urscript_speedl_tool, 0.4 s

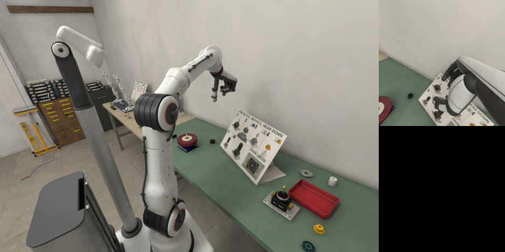R 147 303 959, -8 97 23, 74 -10 67, 37, tips 22 26 173, 22 106 169, 9 62 105, -14 57 94, -30 55 85. Base. Camera 715, -4 44 89, 100 10 0

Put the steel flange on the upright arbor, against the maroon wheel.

speedl(in_tool([-0.217, 0.072, -0.065, -0.08, -0.07, -0.25]), a=5)
rq_move(181)
set_thumb([0.001, -0.002, -0.001])
set_index([0.000, 0.000, 0.000])
set_middle([0.000, 0.000, 0.000])
set_ring([0.000, 0.000, 0.000])
set_little([0.000, 0.000, 0.000])
set_base([0.000, 0.000, 0.000])
